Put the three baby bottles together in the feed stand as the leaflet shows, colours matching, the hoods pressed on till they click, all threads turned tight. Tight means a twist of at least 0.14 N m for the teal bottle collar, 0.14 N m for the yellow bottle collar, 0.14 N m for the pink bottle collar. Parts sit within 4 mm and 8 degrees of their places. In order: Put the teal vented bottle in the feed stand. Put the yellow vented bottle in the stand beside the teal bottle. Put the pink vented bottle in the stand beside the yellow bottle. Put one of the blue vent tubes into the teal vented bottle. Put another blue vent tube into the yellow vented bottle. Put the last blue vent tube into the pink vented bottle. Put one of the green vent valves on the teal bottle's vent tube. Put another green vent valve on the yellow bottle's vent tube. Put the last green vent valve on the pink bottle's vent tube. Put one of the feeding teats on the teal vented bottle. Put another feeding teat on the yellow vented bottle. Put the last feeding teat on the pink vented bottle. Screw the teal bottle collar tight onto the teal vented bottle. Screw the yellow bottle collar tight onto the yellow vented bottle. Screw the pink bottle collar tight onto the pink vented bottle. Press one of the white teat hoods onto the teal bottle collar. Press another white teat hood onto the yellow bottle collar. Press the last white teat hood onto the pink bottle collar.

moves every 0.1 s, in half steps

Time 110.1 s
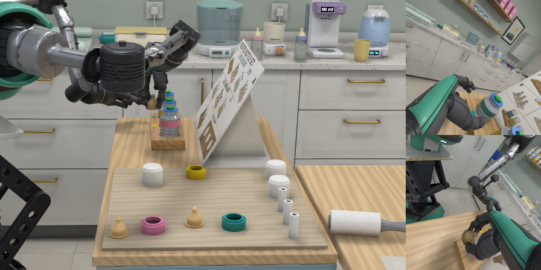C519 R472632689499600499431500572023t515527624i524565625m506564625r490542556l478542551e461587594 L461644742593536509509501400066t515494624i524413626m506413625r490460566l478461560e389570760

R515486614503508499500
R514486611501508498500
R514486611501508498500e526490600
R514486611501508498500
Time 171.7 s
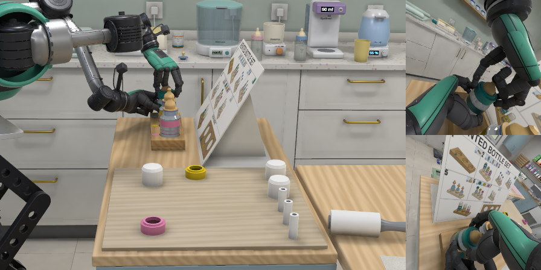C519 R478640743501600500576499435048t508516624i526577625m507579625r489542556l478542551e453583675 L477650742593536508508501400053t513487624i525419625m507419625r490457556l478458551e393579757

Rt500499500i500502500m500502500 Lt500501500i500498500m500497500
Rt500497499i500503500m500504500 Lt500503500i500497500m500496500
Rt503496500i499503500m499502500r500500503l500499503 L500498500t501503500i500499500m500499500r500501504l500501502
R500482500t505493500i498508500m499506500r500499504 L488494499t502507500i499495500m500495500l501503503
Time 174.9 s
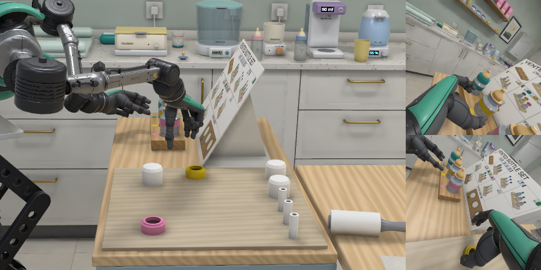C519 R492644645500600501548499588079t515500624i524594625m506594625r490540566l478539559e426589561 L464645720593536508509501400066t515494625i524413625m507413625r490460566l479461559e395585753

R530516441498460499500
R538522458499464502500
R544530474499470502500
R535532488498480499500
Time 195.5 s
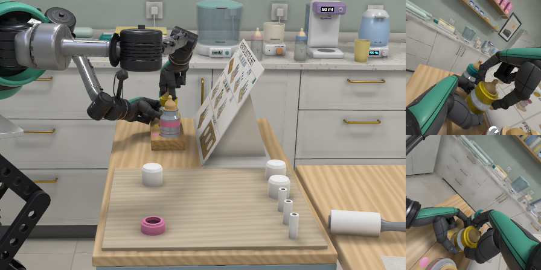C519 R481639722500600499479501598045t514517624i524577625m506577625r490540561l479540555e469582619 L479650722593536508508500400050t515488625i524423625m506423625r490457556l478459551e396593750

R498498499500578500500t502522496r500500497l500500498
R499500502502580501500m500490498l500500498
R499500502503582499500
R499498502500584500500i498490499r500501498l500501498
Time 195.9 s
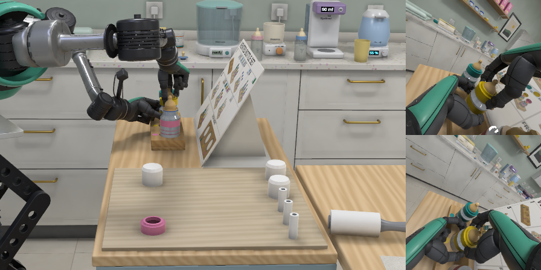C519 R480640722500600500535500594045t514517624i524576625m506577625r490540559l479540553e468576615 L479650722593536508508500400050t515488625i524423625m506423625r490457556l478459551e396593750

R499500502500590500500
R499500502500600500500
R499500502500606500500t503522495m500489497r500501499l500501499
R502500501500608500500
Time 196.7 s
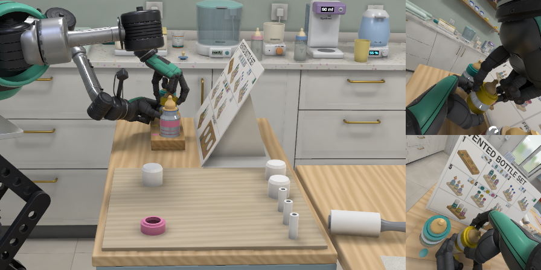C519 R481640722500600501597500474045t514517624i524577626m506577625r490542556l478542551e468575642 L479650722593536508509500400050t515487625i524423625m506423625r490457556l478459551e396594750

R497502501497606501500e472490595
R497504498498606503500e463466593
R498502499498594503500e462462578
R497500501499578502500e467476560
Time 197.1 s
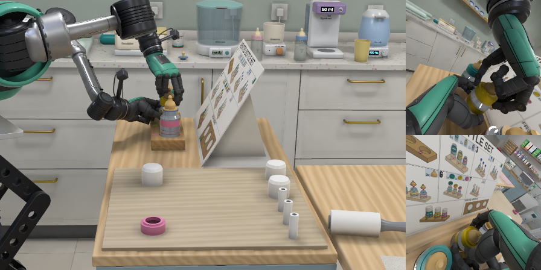C519 R481640722501600500558500418045t514517624i524576626m506577625r490542556l478542551e462571659 L479650722593536508508500400049t514488625i524423625m506423625r490457556l478459551e396594750

R497500501499550502500t505522496r500501500
hold
hold
Rt502519496i499491498m500491498
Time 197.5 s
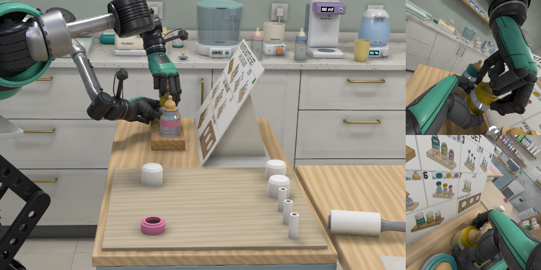C519 R480640722500600500545500411045t516517624i524577626m506577625r490543556l478542551e459570664 L479650722593536508509500400049t514487625i524423625m506423625r490457556l478459551e396594750

R500500500t501508499i500496499m500496499
Rt499500500i500501500m500501500
Rt500499500m500501500
Rt500498500i500502500m500502500
Rt500498500i500502500m500502500
Rt500495500i500504500m500504500
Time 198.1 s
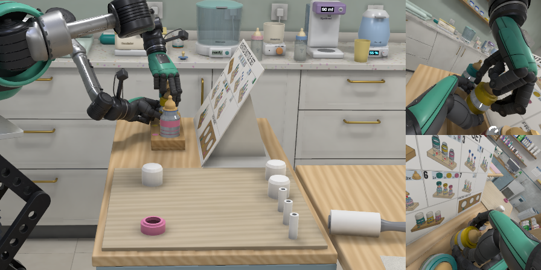C519 R481640722500600500545500411051t515514624i524580625m506580625r490543556l478542551e459570664 L479650722593536508509500400049t514488625i524423625m506423625r490457556l478459551e396594750

R500498500500496500500i500504500m500505500r500500503l500499501
R500498500500470500500t500497500m501502500r500500504l501498505
R500498500500438500500i500501500r500496505l500499504e511474466
R498498499500410500500r500498505l500499503
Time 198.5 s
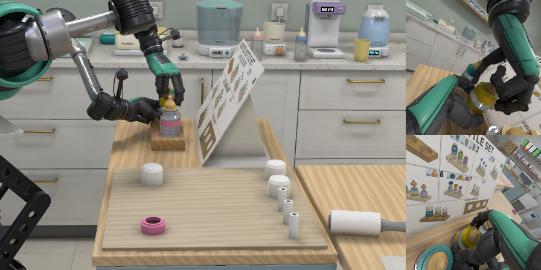C519 R481640722500600500569500428058t515510624i524583625m507583625r490540561l478540555e460568661 L479650722593536508508500400049t514488625i524423625m506423625r490457556l478459551e396594750

R498498499500394500500r500500503l501498503e521466430
R498496499501388498500r500501503
R498498499501386498500t500501500r500500502l501499502e518474409
R498502499500386500500r500500502l500500501
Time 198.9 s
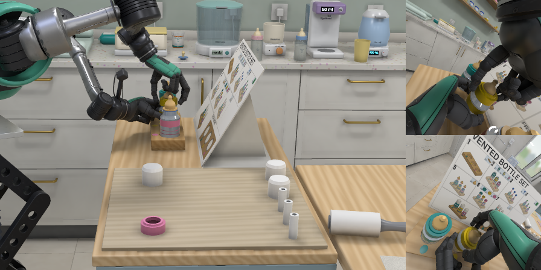C519 R480639722500600500600500500058t515510624i524583625m507583625r490541565l479538558e465562645 L479650722593536508509500400049t514488625i524423625m506423625r490457556l478459551e396594750

R500500500500388500500r500500502l500501501e513498402
R502498501500388500500
R501500498502388501500r500499501l500501501e504510409
R501498498502400501500
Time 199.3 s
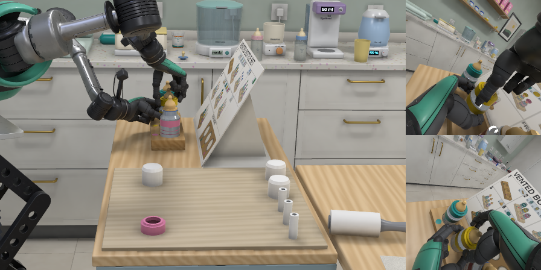C519 R480640722500600499569501572057t515511624i524583625m507583625r490540566l479539559e467562625 L479650722593536508508500400049t514488625i524423625m506423625r490457556l478459551e396594750

R501498498502412501500
R502500501502420501500
R503500502502424501500 L500500500
R504498501502426501500e510554482
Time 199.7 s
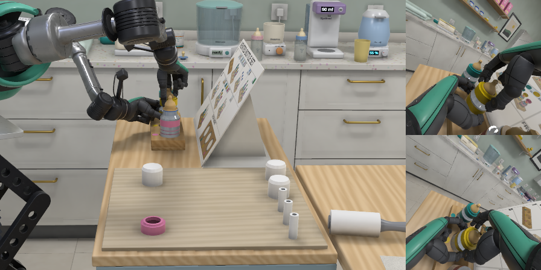C519 R480639722501600499519501598057t515511624i524583625m507583625r490540566l478539559e467566618 L479650722593536508509500400049t514488625i524423625m506423625r490457556l478459551e396594750

R503500499502426501500e513576492 Le500502500
R503500499501420503500e512588508
R503500499499412502500e509576530
R501502498502412501500
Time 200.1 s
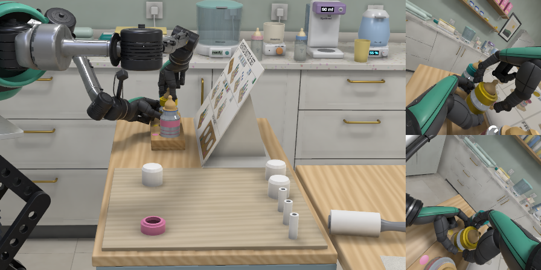C519 R480639722500600499461501592057t515511624i524583625m507583625r490540566l478539559e469582620 L479650722593536508509500400049t514488625i524423625m506423625r490457556l478459551e396594750

R500500500502420501500
R499500502500442500500
R499500502500472500500
hold
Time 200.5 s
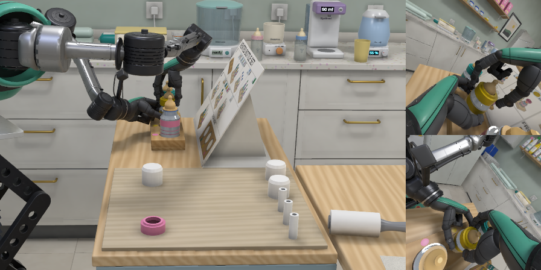C519 R480639722500600501433500574057t515511624i524583625m507583625r490540566l478539559e470586629 L479650722593536508509500400049t514488625i524423625m506423625r490457556l478459551e396594750

hold
hold
hold
R500500500t500503500i500497500m500497500
Rt500509500i500491500m500491500
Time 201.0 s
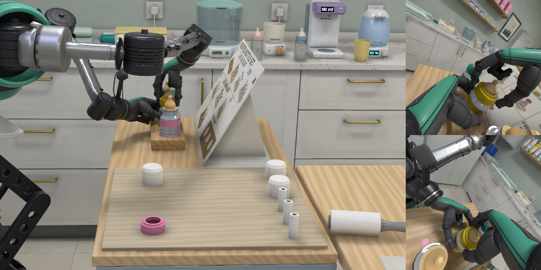C519 R480640722500600500433500574054t515512624i524581626m507581625r490540566l478539559e470586629 L479650722593536508509500400049t514488625i524423625m506423625r490457556l478459551e396594750

Rt500503500i500499500m500499500
R500500500t501512499i499495500m500496499r500501498l501500499
Rt502521496i499491499m499492498r500500497l501500497
R500500500500504500500t502528494i499487498m499488497r500500497
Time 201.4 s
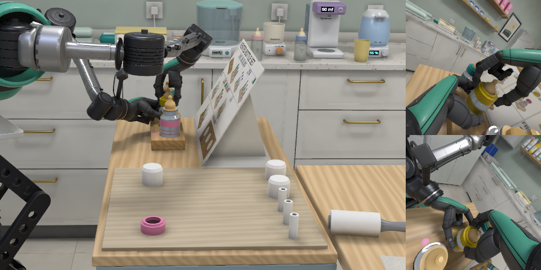C519 R481640722500600500433500574045t515517624i524578626m506577625r490540564l479539557e470586629 L479650722593536508509500400049t514487625i524423625m506423625r490457556l478459551e396594750

R500500500500530500500r500500497l501500497
R500500500500558500500t502529493i498484497m500486497r500500497e498484450
R498500499500578500500r500500497l500500498
R497500501500588500500t503529492r500500497l500500498
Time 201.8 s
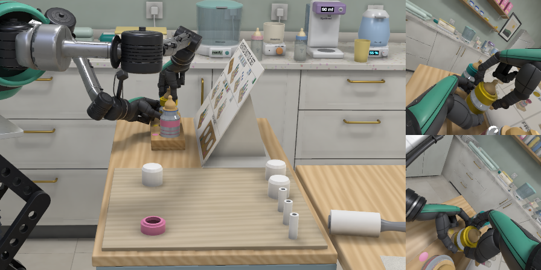C519 R481640722500600500470501595044t514517624i524577625m506576625r490540561l479539554e469584621 L479650722593536508509500400049t514487625i524423625m506423625r490457556l478459551e396594750

R497500501500590500500l500500498
R499500502502588501500r500501497l500501498e494460477
R499500502502586501500e497472491
R499500502500588500500
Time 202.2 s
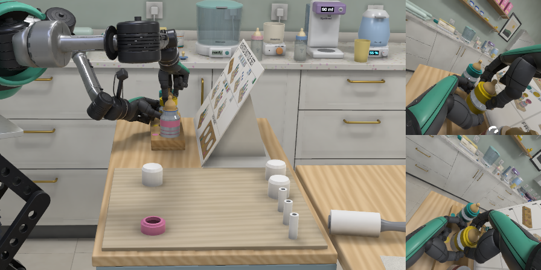C519 R480640722500600500532500595044t514517624i524577625m506576625r490541558l479540552e468577615 L479650722593536508509500400049t515487625i524423625m506423625r490457556l478459551e396593750

R500502500500590500500r500501498l500501499
R499500502500596500500
R499500502498604499500
R499500502498608499500r499502499l500501499e505494585
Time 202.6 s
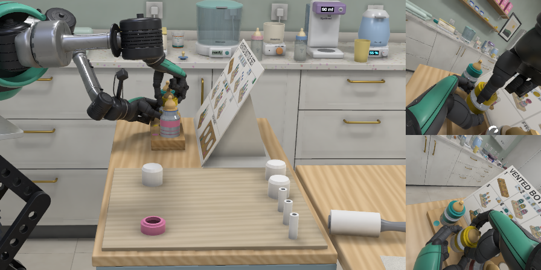C519 R480640722500600501585500552044t514518624i524577625m506576625r490542556l478541551e469576622 L479650722593536508509500400049t515487625i524423625m506423625r490457556l478459551e396594750

R501500503498608499500
R501500503497594501500
R499500502497574501500e493502570
R500500500497558501500
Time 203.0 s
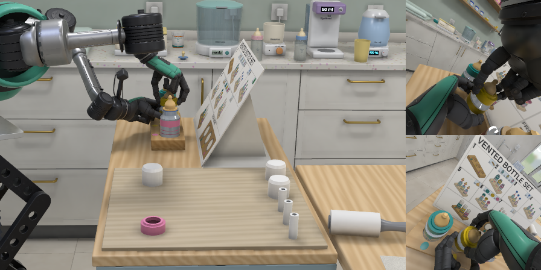C519 R481640722500600501600500494044t513518624i524577625m506576625r490543556l478542551e469576638 L479650722593536508508500400049t514487625i524423625m506423625r490457556l478459551e396594751

R500500500497548501500
R498500499499544502500
R498500499499544502500t508529492e491504538
R500500500499542502500
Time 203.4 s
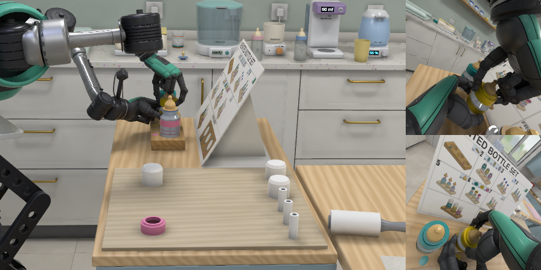C519 R481640722500600501593500463044t511518624i524577625m507577625r490543556l478542551e467578646 L479650722593536508508500400049t514487625i524423625m506423625r490457556l478459551e396594750

R499500502497542501500e489500538
R497502501499542502500t510529492m499485495e486488542
R497502501499544502500e483472539
R500502500499544502500e481470538
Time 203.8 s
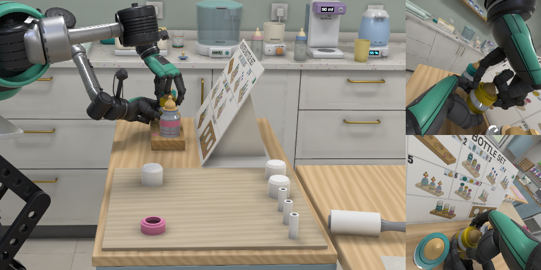C519 R480640722501600500578500438044t508518623i524576625m507577625r490543556l478542551e465575654 L479650722593536507508500400050t513487624i524423625m506422626r490457556l478459551e396594751

R500500500499542502500t513529493e480474540
R500500500499532502500t516529493
Lt504473495i498516497m500515496
R500500500t519530492
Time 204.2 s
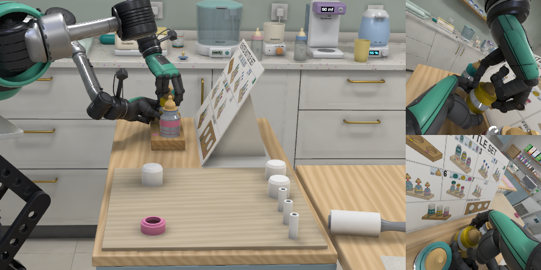C519 R480640722500600500567500426043t507518623i525576625m506576625r490543556l478542551e462572659 L479650722593536507507500400050t513486624i524422625m507422626r490457556l478459551e396593751

hold
Rt515528494i497487498m500488497 Lt504476496i498515497m499514496
Rt507513499i498494499m500495499 Lt502490499i499507499m500506498
R503498499t499500500i500500499m500501500 L498500496t500501500i500499500m499500500
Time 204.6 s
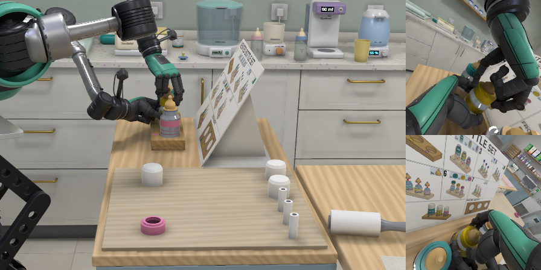C519 R480640722500600500567500426044t508517624i525576625m506576625r490543556l478542551e462572659 L479650722593536507507500400050t514487624i524422626m507421626r490457556l478459551e396594751

Rt499499500i500501500m500501500 Lt500501500m500499500
Rt500499500i500502500m500502500 L498498496t499502500i500499500m500499500
R500500500500502500500t501499500i500502501m500502500 Lt499502500i500499500m500498500
Rt501497500i500504500m500504500 Lt499504500i500497500m500497500
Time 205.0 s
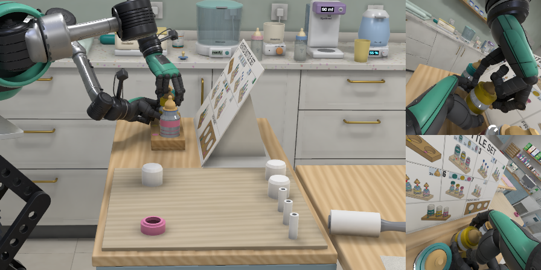C519 R481640722500600500566500425049t507515624i525579626m506579625r490543556l478542551e462572659 L479650721593536508508500400056t513489624i524419626m507419626r490457556l478459551e396594750

Rt505492500i499506500m500508500r500498504l500498504 Lt501505500i499493500m500494500r500502504l500500503
Rt506494500i499504499m500506500r500499504l500499503 Lt501503500m500495499r500501503l500501503
Rt505497500i499502500m500502500r500498507l501498506 Lt502501500i500497500r500502507l501502506
Rt503501500m500498500r500500504 Lt501500500r500501504l500501503
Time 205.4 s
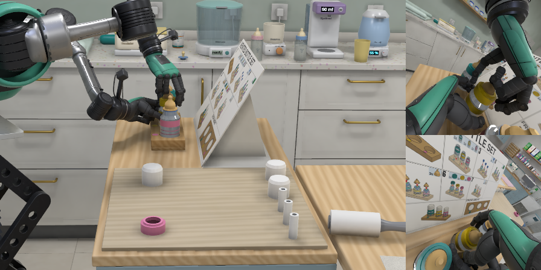C519 R481640722500600500566500425060t513509624i524583625m506585625r490541562l478540556e462572659 L479650721593536508508500400065t514493624i524413626m507413625r490459561l478460556e396594750

Rr500500503l500500503 Lm499500500r500500504l500500503
Rm500499500r500500502l500500502 Lr500500502l500500502
Rt501500500r500500502 Lr500500502
Lr500500502
R498492499t501497500i500503500m500504500r500500501l501500501e497486501 L494496501t500501500m500499500r500500502l501500501
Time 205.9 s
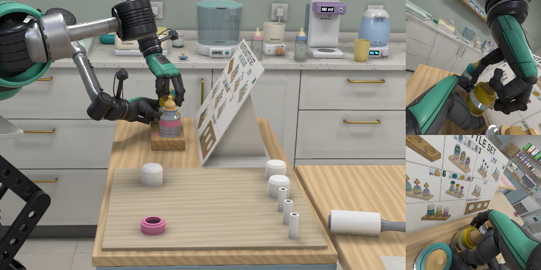C519 R481640722500600500566500425059t515510624i524584625m506583625r490541565l478539558e462572659 L479650721593536508509500400065t515493624i524413626m506413625r490459565l478460558e396594750

R498470499t501491500i500509500m500509500r500499501e493468500 L478490500r500501501e499498504
R499444494500496500500t500490500i500510500m500510500e492450490 L461484500r500501501
R501424477500490500500r500499501e494430467 L447480496l500501501
R506420451500482500500e501426438 L443478491e494474515
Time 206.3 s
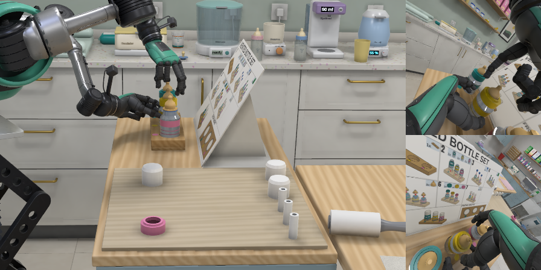C519 R481628719500600500570500428079t515500624i524594626m506593625r490540566l479539559e461562656 L470647721593536508508500400066t515494624i524413626m506413625r490460566l479461560e394591754

R509442422500472500500e512446404 L450480474e502484501
R512470404500464500500e518470381 L466484458e504512491
R514494398500460500500e514490372 L485492444e507534478
R515506399498460499500e508504370 L499496437e515532464
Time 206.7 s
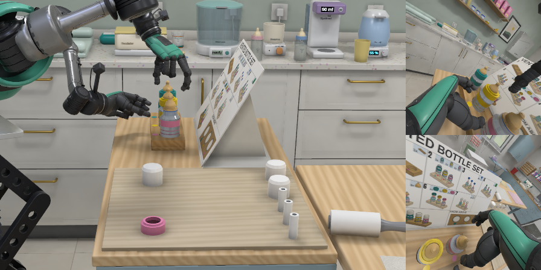C519 R483623699500600501586500449079t515500624i524594625m506594625r490540566l479539559e464554633 L464644712593536508509500400066t515494624i524413626m506413625r490460566l479461560e395592752

R512514400497462501500e502526366 L505500436e519526450
R512516400497462501500e492538362 L504500437e518520452
R514518398500462500500e478548357 L504500447e513518460
R511518399500460500500e462562356 L501498462
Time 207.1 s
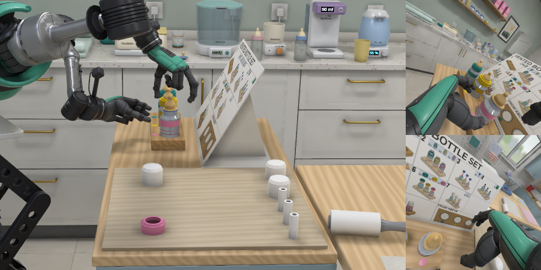C519 R486626678500600500597500475079t515500624i524594625m506594625r490540566l479539559e462561604 L465644701593536508509500400066t515494624i524413626m506413625r490460566l479461560e398597743

R511518399500460500500e446592355 L501498481
R510520400498462499500e429608362
R509518397498462499500
R506518398498462499500 L499500502
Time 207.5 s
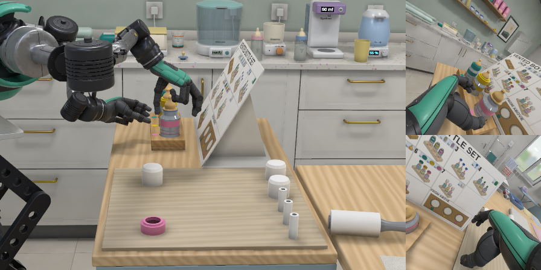C519 R488630658500600500600500503079t515500624i524594625m506594625r490540566l479539559e447582575 L465644699593536508509500400066t515494624i524413626m506413625r490460566l479461560e399598741

R505518397498462499500
R502520397498462499500
R500518396500460500500
R499518398499460502500e376566476
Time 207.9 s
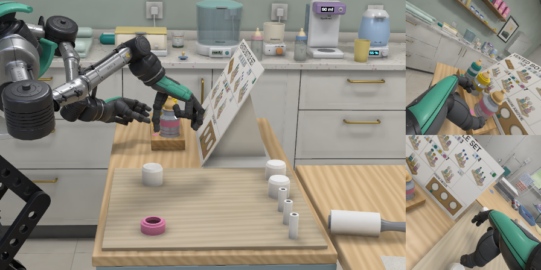C519 R488634636500600501595500531079t515500624i524594625m506594625r490540566l479539559e420601561 L465644699593536508509500400066t515494624i524413626m506413625r490460566l479461560e399598741

R497520397497460501500
R495518400498460499500
R492518398500460500500e420524501
R491518400500460500500e438522506
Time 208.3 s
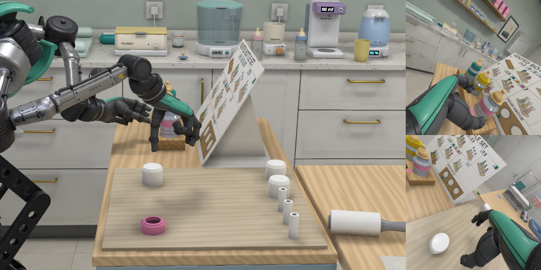C519 R487638615500600501582500557079t515500624i524594625m506594625r490540566l479539559e399609560 L465644699593536508509500400066t515494624i524413626m506413625r490460566l479461560e399598741

R489518398498460499500e452516506
R489518398497460501500e471508504
R486520399499460502500e483506503
R488518400499460502500e496506502
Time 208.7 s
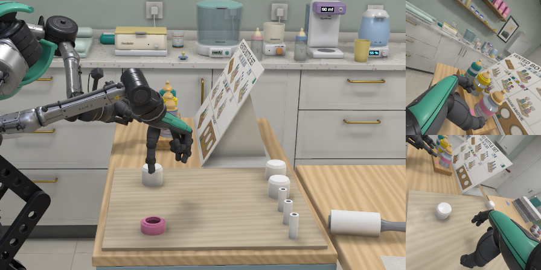C519 R484642594500600501563499577079t515500624i524594625m506594625r490540566l479539559e391612561 L465644699593536508509500400066t515494624i524413626m506413625r490460566l479461560e399598741

R486520399497460501500
R486520399497460501500
R488522400500460500500
R487526404499462502500
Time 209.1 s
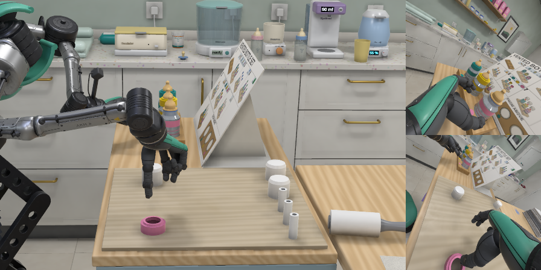C519 R482646573500600501539499592079t515500624i524594625m506594625r490540566l479539559e394611560 L465644699593536508509500400066t515494624i524413626m506413625r490460566l479461560e399598741

R488530417497466501500
R492530437497474501500
R496528463497484501500e521504502
R498524484e511506502
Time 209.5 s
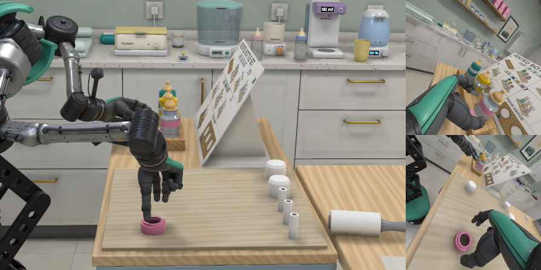C519 R480652562500600501524499597079t515500624i524594625m506594625r490540566l479539559e399609560 L465644699593536508509500400066t515494624i524413626m506413625r490460566l479461560e399598741

R501516496
R500508500
R500504500
R500502500500498500500
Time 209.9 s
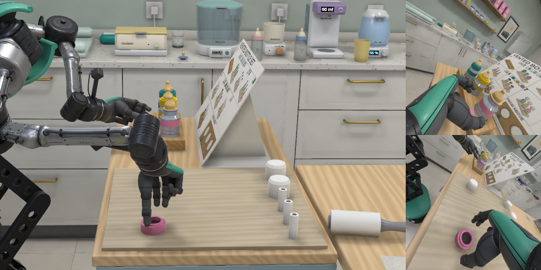C519 R480654562500600500524500597079t515500624i524594625m506594625r490540566l479539559e399610560 L465644699593536508509500400066t515494624i524413626m506413625r490460566l479461560e399598741

hold
R500498500500500500500
hold
hold
R499512502t500507501i500497500m500496501 L519506501
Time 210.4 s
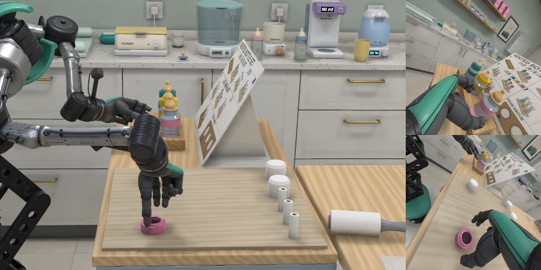C519 R480654561500600500523500597079t515500624i524594625m506594625r490540566l479539559e399610560 L465644699593536508509500400066t515494624i524413626m506413625r490460566l479461560e399598741

R498526503t500512501i500491500m500490501 L539514503
R498532503t500514500i500488500m500488500 L549518502
R499528502t500510500i500489500m500488500 L547518503
R500520500t500509500i500488500m500488500 L544518503
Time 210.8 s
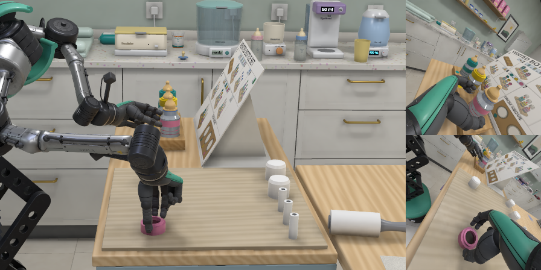C519 R480660562500600500523500597054t515513624i524582626m506581626r490540566l479539559e399611560 L474648699593535508509500400066t515494624i524413626m506413625r490460566l479461560e400599738

R498510499t500501500i500499500m500499500 L537514503
R500504500t501508499i499497500m500497499r500500498l500500499 L525510502
Rt502517497i499494499m500494498r500500497l500500497 L515504503
R500500500t502520496i499490498m500490497 L507502500
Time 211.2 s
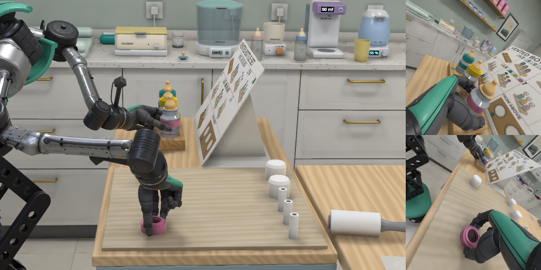C519 R480661562500600500523500597046t515517624i524579626m506578625r490540564l479539558e399611560 L480650700593536508509500400066t515494624i524413626m506413625r490460566l479461560e400601735

Rt501518496r500500497l501501497
Rt501521496i499487498m500488497r500500497
Rl501501498
R499496502t501523495i499487498m500488497r500500497l500500498 Lt500497500i500502500m500503500
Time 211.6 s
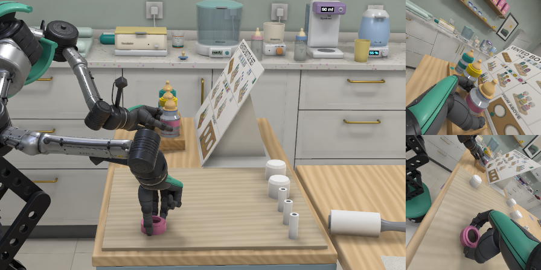C519 R480661562500600500523500597045t515517624i524577625m506576625r490540561l479540555e399611560 L481650700593536508509500400066t515494624i524413626m506413625r490460566l479461560e400601735

R499482512500496500500t501525494i498487498m500488497l500500498 L501500503t500491500i500507500m500508500
R500464524500490500500r500501497l500500498 Lt500488500i500511500m500512500
R500456553500480500500t502526494l500501498 Lt500499500i500503500m500504500
R502456583500472500500e513496499 Lt501493499i499502499m500502499r500500499l500499499
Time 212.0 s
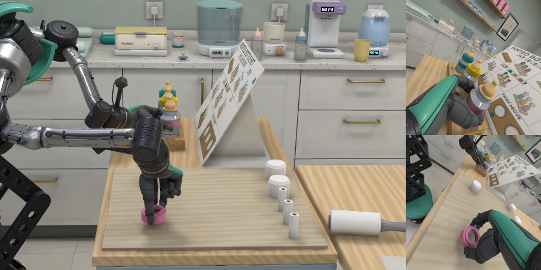C519 R480656567500600500516500599044t514518624i524577625m506576625r490541558l479541552e399610560 L481650700593536508509500400052t515488625i524420626m506420626r490460566l479461560e400601735

R502460600500464500500m500487497r500501499l500501499e522498500 Lt501482497i499506499m500506498r500500497l501500497
R503464606500462500500e529494500 Lt502473495i499511498m500511497l501500497
R502468608502462501500e539488500 Li499512499r500500497l501500497
R501468609502460501500r500501499e545486501 Lt502474495i499515498m500514497r500500497l501500497
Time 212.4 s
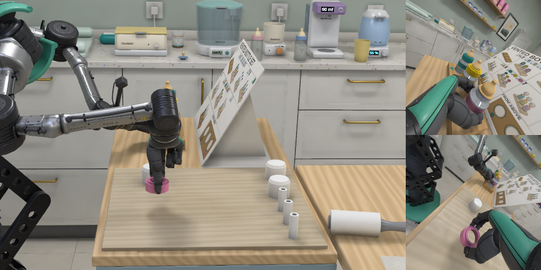C519 R480648589500600499490501600044t515518624i524577625m506576625r490541557l478542551e405608560 L481650700593536508509500400050t515484624i524420625m506420625r490460563l479461557e400600735

R501470609502460501500e555484504 Lr500500497
R502468608502462501500e559482506 Lr500500497l500500498
R502468608500462500500 Lr500500497l500500498
R502468608501462498500
